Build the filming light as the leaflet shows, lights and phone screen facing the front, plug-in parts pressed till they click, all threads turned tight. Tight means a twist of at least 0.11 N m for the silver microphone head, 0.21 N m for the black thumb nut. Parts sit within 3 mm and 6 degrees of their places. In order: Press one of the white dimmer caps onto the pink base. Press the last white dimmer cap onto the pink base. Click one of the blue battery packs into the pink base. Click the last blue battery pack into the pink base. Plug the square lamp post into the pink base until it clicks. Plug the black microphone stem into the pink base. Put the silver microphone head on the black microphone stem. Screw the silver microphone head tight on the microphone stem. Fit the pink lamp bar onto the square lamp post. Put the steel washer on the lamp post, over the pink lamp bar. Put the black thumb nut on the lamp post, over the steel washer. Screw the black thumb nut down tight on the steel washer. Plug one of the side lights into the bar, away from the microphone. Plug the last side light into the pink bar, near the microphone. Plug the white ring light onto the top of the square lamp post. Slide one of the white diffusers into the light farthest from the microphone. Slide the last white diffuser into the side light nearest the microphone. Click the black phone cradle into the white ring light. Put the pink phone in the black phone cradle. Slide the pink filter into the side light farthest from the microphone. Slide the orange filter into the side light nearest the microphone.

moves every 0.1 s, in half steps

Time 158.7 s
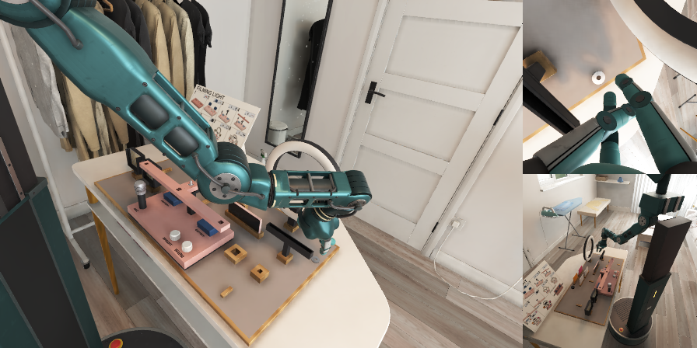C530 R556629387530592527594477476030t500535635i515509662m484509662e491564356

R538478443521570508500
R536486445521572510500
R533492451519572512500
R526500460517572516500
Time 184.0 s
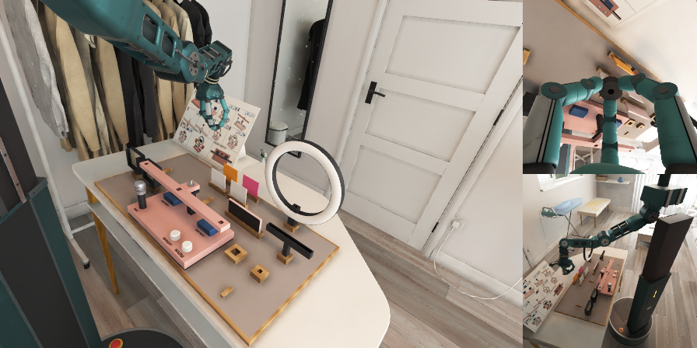C530 R469593490519598492580479444023t500481652i518510652m482510652e456530421

Rm515493493 B493500496
Rm515493493 B483500489
Rm515493492 B471500482
Rm515493492 B461501475
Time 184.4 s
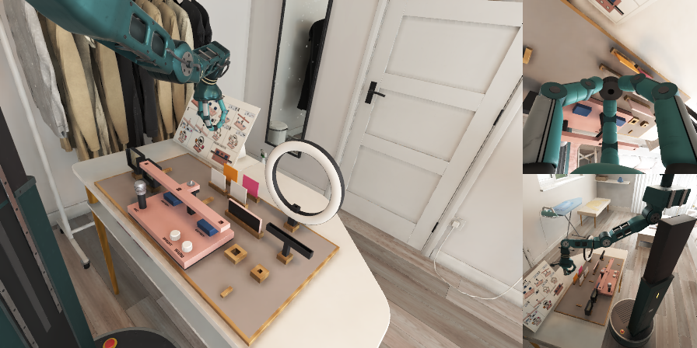C530 R466593487519598491578480441023t500481652i518510652m482510652e451530419

R492496497m515493492 B452501469
Rm515493493 B444502466
Rm515493493 B439502462
Rm515493493 B436502460
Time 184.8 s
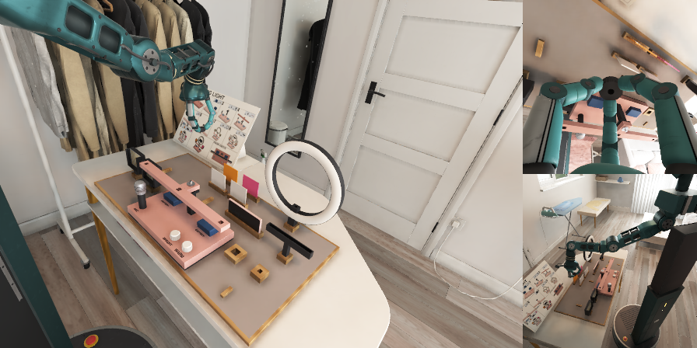C530 R456592480518598489571479433023t500481652i518510652m482510652e435530415

Rm515493492 B435502460
Rm515493492 B435503460
Rm515493492 B438502461
Rm515493493 B444502466
